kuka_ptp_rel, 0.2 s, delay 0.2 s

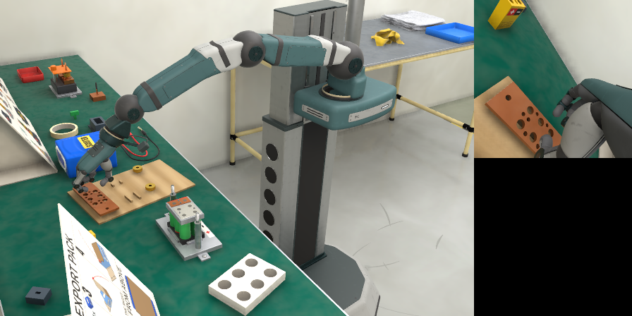R joints 102 71 44 27 -17, -96 -772 46, -18 -1 -98, 3 -100 1, 20, tips 17 22 109, 17 71 110, 6 43 74. Torso joints 657. Base. Camera 1048 -1199 776, -69 55 -48, 62 79 1

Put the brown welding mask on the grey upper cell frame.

GRIP(38.4)
